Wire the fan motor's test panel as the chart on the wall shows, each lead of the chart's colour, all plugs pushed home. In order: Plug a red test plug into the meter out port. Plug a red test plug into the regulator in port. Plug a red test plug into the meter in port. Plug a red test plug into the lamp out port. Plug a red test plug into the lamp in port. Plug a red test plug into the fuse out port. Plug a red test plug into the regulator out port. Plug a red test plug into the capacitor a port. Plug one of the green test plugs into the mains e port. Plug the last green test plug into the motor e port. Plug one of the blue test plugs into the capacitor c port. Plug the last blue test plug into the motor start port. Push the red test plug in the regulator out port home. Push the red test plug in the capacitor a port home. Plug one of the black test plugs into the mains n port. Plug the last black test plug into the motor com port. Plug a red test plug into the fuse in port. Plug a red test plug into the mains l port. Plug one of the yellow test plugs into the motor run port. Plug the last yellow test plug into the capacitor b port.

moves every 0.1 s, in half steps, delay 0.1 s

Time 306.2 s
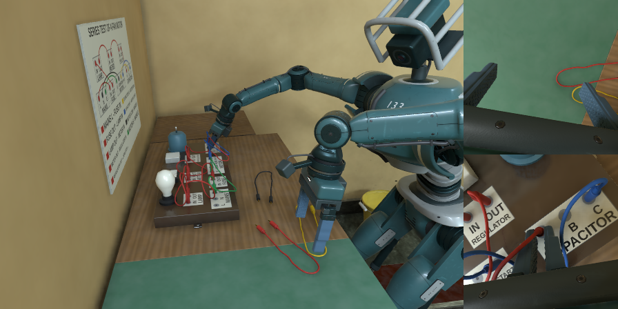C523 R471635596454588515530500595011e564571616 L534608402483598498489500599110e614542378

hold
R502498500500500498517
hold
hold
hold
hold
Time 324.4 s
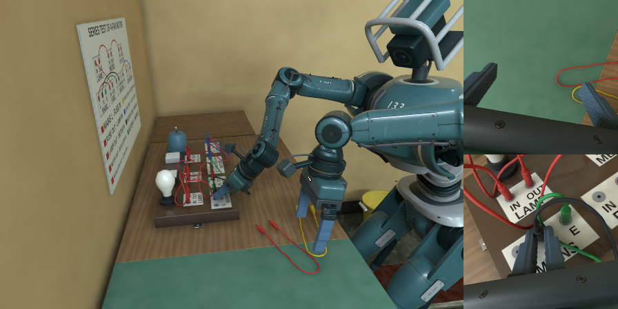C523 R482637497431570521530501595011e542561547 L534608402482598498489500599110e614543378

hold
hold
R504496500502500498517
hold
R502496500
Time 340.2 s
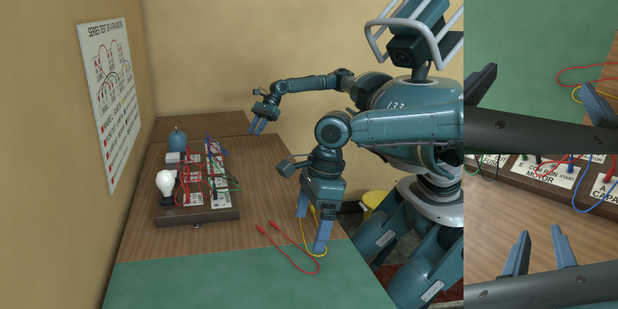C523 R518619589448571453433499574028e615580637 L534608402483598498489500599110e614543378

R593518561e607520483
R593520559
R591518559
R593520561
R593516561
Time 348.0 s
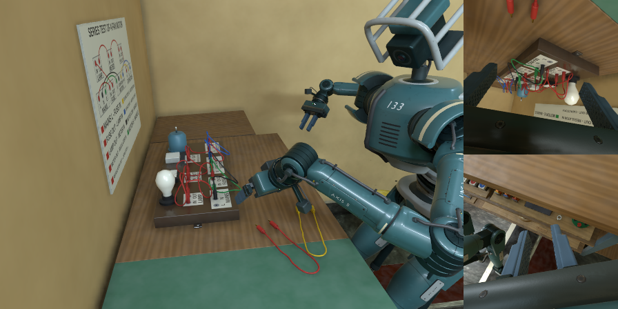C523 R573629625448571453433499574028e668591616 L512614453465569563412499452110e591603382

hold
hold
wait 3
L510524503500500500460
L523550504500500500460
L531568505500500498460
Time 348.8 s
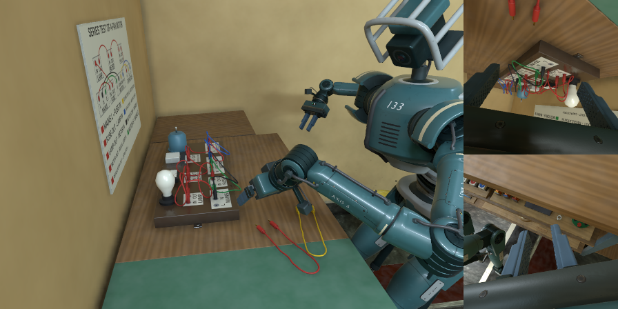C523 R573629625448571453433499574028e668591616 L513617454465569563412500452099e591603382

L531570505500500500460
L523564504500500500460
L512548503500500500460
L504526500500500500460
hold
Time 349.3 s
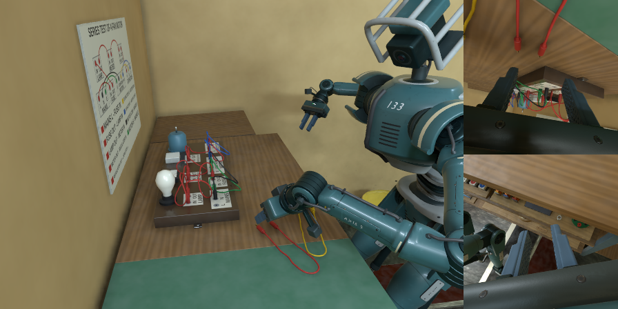C523 R573629625448571453433499574028e668591616 L519632455465570563412500452054e599608380

hold
L500500500
hold
L498504504
L492518517
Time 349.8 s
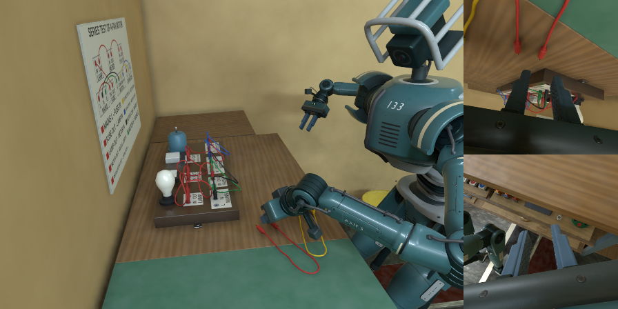C523 R573629625448571453433499574028e668591616 L519632454465569563412500452028e600609380

L483534534500502500500
L478542540500504500500
L480542538
L485542528
L490538517500500500500
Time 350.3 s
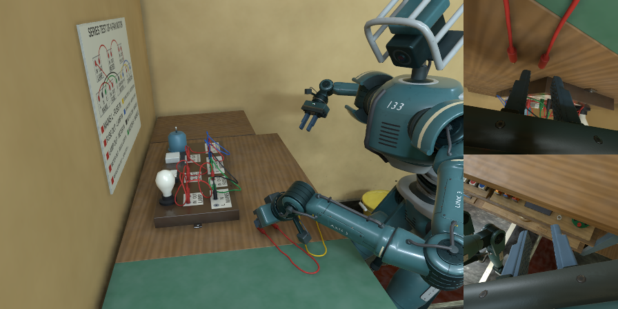C523 R573629625448571453433499574028e668591616 L515641463467569564411500454028e594614385

L495532509
L498522504
L498512502
hold
hold
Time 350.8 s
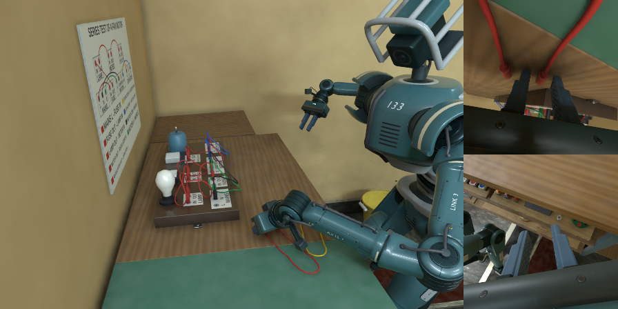C523 R573629625448571453433499574028e668591616 L514647465467569564411500454028e594617388

L500502500500500500472
hold
hold
hold
hold
hold
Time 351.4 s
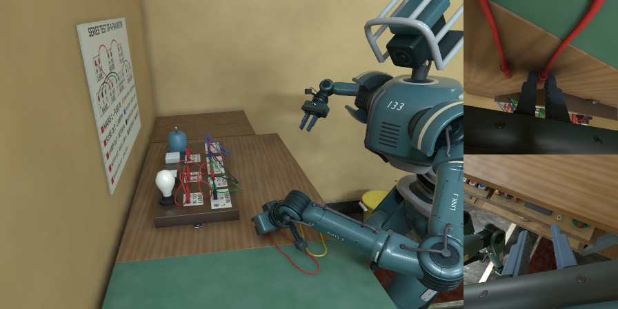C523 R573629625448571453433499574028e668591616 L514647465467569564411500454011e594617388

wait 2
L498474500496504504500
L494448503491508511500
L490432505486514520500
L487440507482518524500
L485444510479522526500
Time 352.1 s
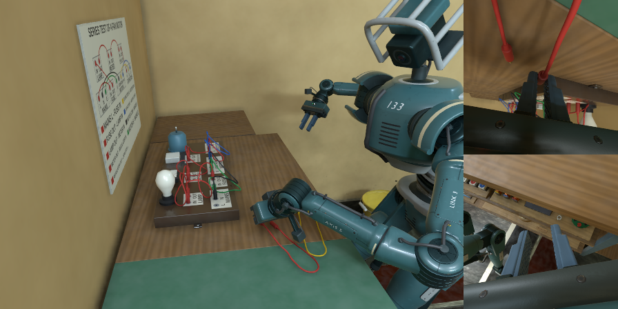C523 R573629625448571453433499574028e668591616 L513639465465570562409491459010e591614388

L481446510479522526500
L481446512478522524500
L479446512478522524500
L479446512476522525500
L479448512476524525500
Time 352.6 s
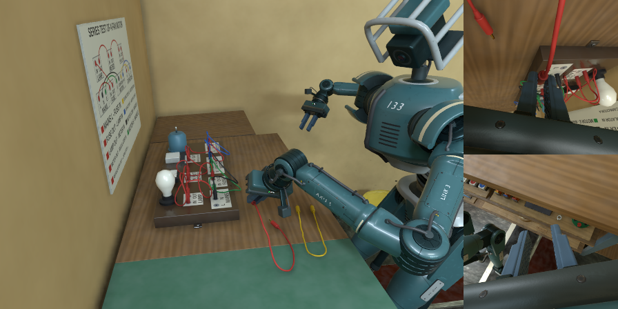C523 R573629625448571453433499574028e668591616 L508625468460573556408464482010e583608390

L477448514476524525500
L476448519476524525500
L476452523476522523500
L474454525476522523500
L475454527476524523500
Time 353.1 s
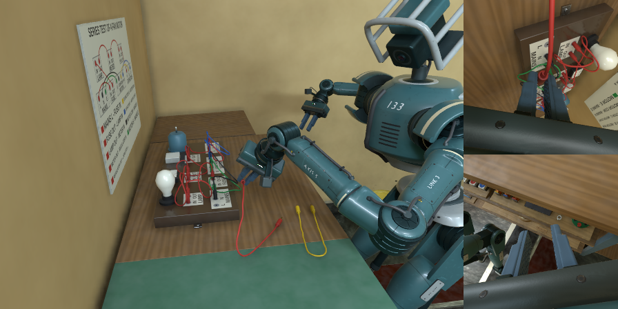C523 R573629625448571453433499574028e668591616 L502611472455575549418444511010e573600396

L475456529476524523500
L473458533476524523500e467458532
L473460535476524521500
L474462537476524521500
L474466541476524521500
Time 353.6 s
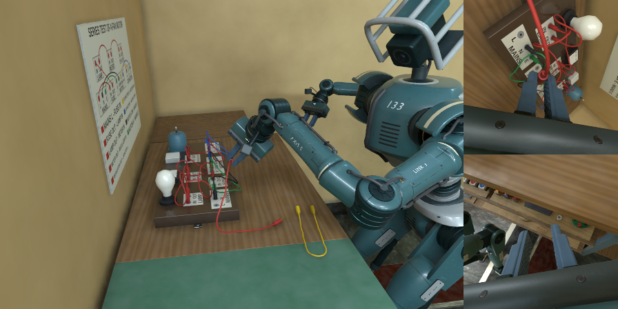C523 R573629625448571453433499574028e668591616 L495600480451576543435435540010e564590404

L473470545474524521500
L471478547474524521500
L471490549474524519500
L473500553474524519500
L477512553474524519500
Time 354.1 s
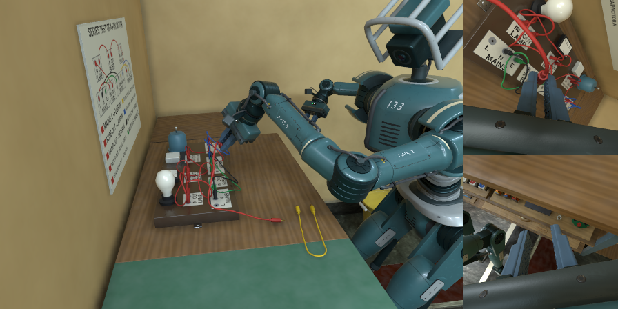C523 R573629625448571453433499574028e668591616 L487594492446576536458438567010e557582416

L481524552474524519500
L483534548474524519500
L485538546474524519500
L488544541474524517500
L492546539473524515500e493500531
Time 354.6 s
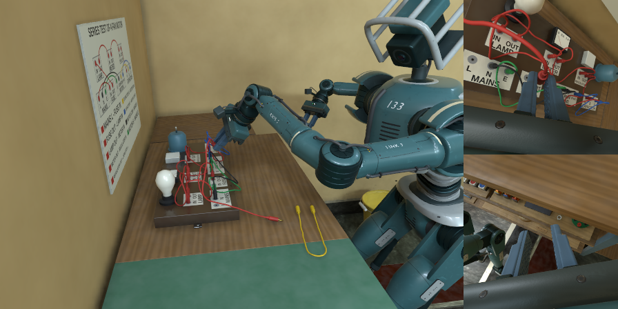C523 R573629625448571453433499574028e668591616 L482600505441575531485453587010e553581428

L492548537471524515500
L492548535472524517500
L494552535471526515500
L494552535471524515500
L493552533471524515500
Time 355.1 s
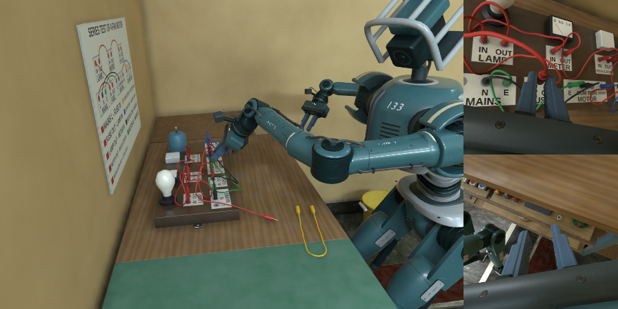C523 R573629625448571453433499574028e668591616 L480613514437573525511476596010e552583436

L493554531473522513500
L496554519477518510500
L499550510485512508500
L500532502
L500510500498502500500
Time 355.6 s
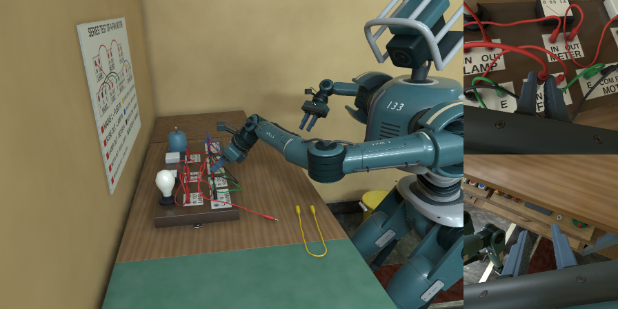C523 R573629625448571453433499574028e668591616 L479627521433572521529499596010e552587443

hold
hold
L498510498
L496518498e500502502
L498524500
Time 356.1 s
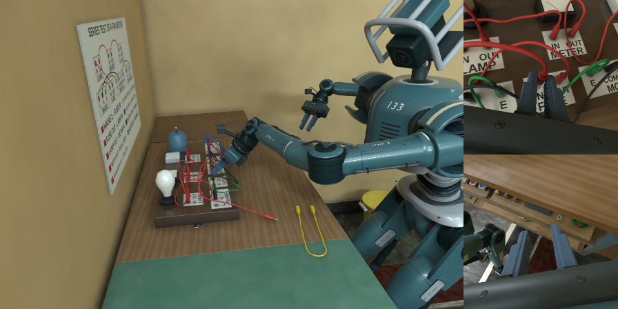C523 R573629625448571453433499574028e668591616 L479628521434572521530500595010e552588443

L498518500
L500514500
hold
hold
hold
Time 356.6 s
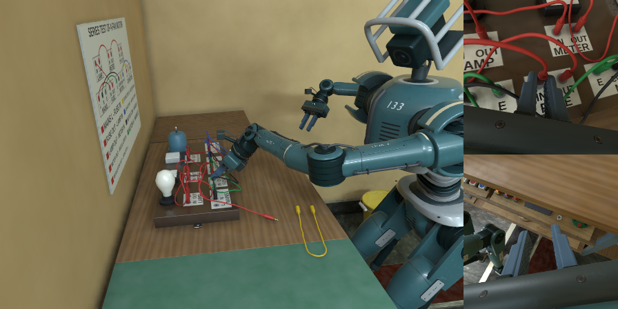C523 R573629625448571453433499574028e668591616 L478633521434572521530500595010e552589444

hold
L500502500
L502504500
L502508500
L500508500
L498510500
L500510500
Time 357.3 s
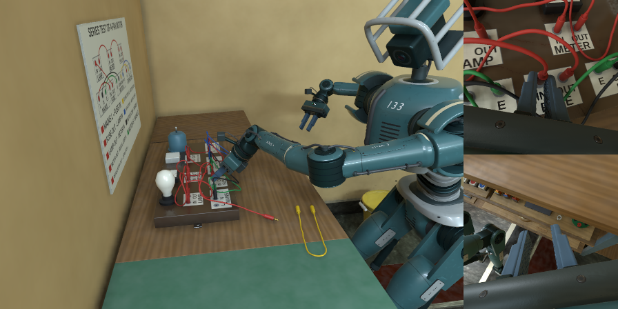C523 R573629625448571453433499574028e668591616 L478634521433572521530500595010e552590444

L500508500
hold
hold
L500514500
L500524500
L500532500
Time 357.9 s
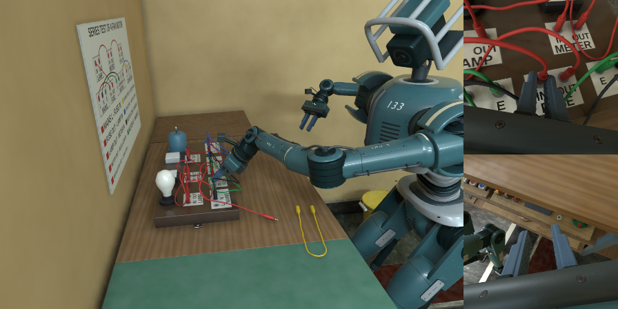C523 R573629625448571453433499574028e668591616 L478635521433571521530500595010e552591444

L500532500
L500534500
L500532500
L500528498
L500526500
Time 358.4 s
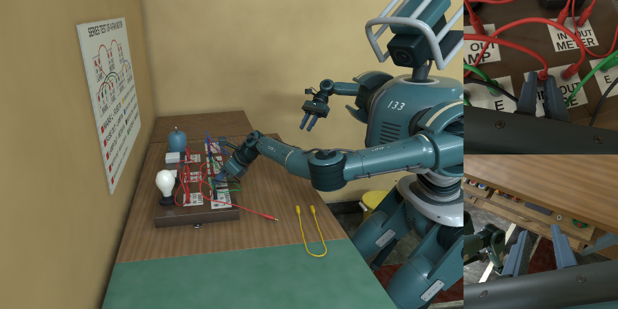C523 R573629625448571453433499574028e668591616 L478637521432570522530500595010e553593444

L500516500
L500506500
L500500500
L500496500
hold
hold
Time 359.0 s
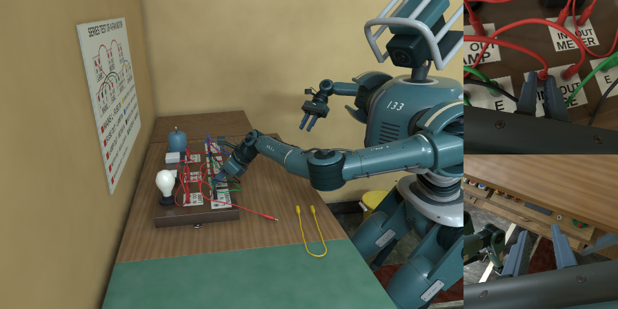C523 R573629625448571453433499574028e668591616 L478637521434572521530500595010e552592444

L500496500500500500517
hold
hold
hold
L500500498
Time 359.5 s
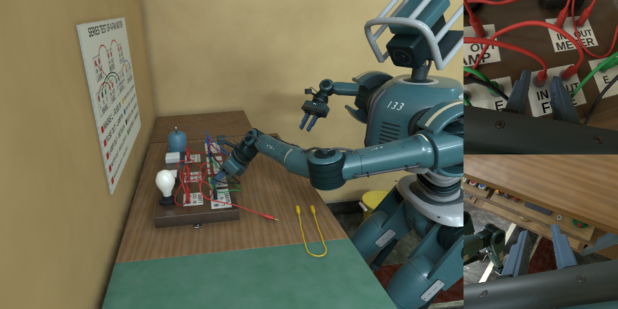C523 R573629625448571453433499574028e668591616 L478637521434572521530500595027e552592444

hold
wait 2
L521478494e498482480
L543454486
L554440482505498493500
L554444482512496485500
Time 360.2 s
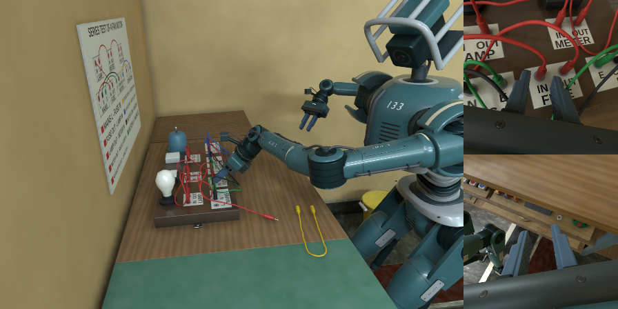C523 R573629625448571453433499574028e668591616 L482632519433572521530500595027e552589440

L547450485518494478500
L539456486521492472500
L531458487521490468500
L527458485521488466500
L524464475521488466500
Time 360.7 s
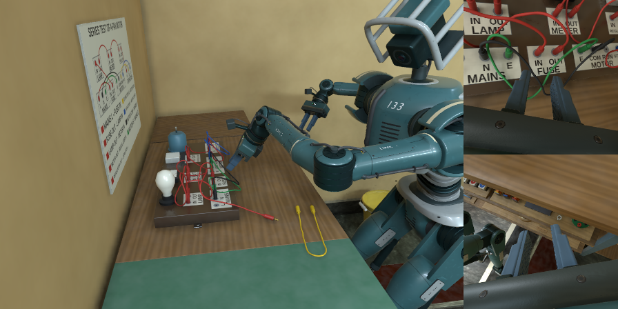C523 R573629625448571453433499574028e668591616 L494619515447580529522480595027e553585431

L520474464519488466500e508494465
L520486456517488466500
L519490454517488466500
L519496452516488464500
L519498450514488464500
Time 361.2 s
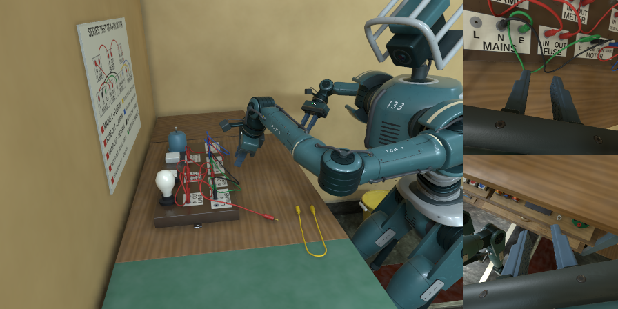C523 R573629625448571453433499574028e668591616 L499613506469587538502460592027e555585424

L521500452510486465500
L521500452508486463500
L521500452508486463500
L521502452508488463500
L521504452506488463500
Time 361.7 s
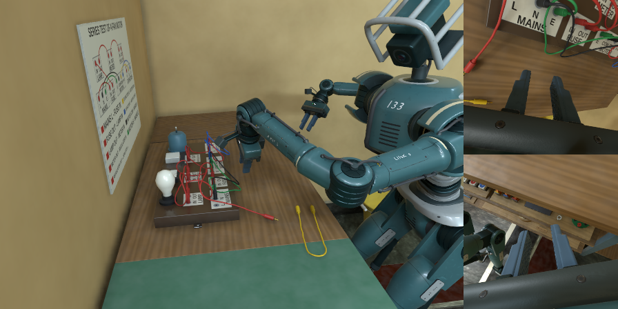C523 R573629625448571453433499574028e668591616 L505613493492589545476454586027e557587417

L519506452504488461500
L519508452504486461500
L519512452502486462500
L519518454500488462500
L518524458498490462500
